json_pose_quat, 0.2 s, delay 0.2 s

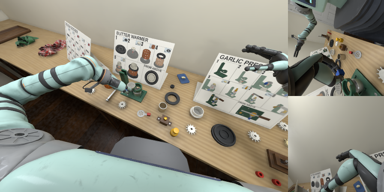R 410 -261 1270, 26 96 -10, 96 -25 11, 81, tips 13 -10 103, 18 89 104, 3 90 105. L 361 163 1064, 45 -12 -88, 26 96 0, 11, tips 14 -26 104, 18 -49 105, 4 -50 105. Base. Camera 84 13 1457, 55 11 -83, 19 -98 -1
{"right": {"position": [0.410, -0.261, 1.270], "rotation": [0.378, -0.562, -0.482, -0.556], "gripper": 0.081, "thumb": [0.013, -0.010, 0.103], "index": [0.018, 0.089, 0.104], "middle": [0.003, 0.090, 0.105]}, "left": {"position": [0.361, 0.163, 1.064], "rotation": [0.240, 0.129, 0.962, -0.032], "gripper": 0.011, "thumb": [0.014, -0.026, 0.104], "index": [0.018, -0.049, 0.105], "middle": [0.004, -0.050, 0.105]}, "base": [0.000, 0.000, 0.000]}

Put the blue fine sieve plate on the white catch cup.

{"left": {"position": [0.399, 0.145, 1.025], "rotation": [0.241, 0.131, 0.961, -0.036], "gripper": 0.000, "thumb": [0.015, -0.041, 0.099], "index": [0.017, -0.039, 0.101], "middle": [0.003, -0.046, 0.103]}}
